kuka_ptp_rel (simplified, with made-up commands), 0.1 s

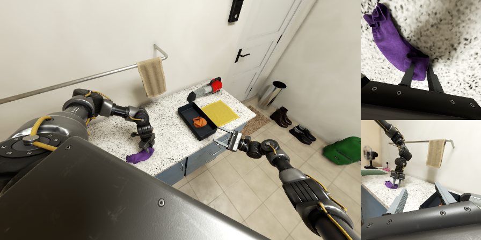R joints 41 14 -48 44 -64 48 157, 538 -10 442, 0 100 9, 93 -3 38, 70. L joints 57 52 -103 99 -59 -20 44, 346 373 274, -13 0 -99, 99 2 -13, 32. Torso joints 940. Base. Head 25 52. Camera 117 31 1042, 56 26 -79, 42 -91 0

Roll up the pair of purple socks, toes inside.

R: PTP_REL {A1 0.11, A2 -0.04, A3 -0.18, A4 -0.21, A5 0.03, A6 0.19, A7 -0.03}
L: PTP_REL {A1 -0.11, A2 0.16, A3 0.00, A4 0.35, A5 0.16, A6 -0.36, A7 0.05}
L: GRIP(24.3)
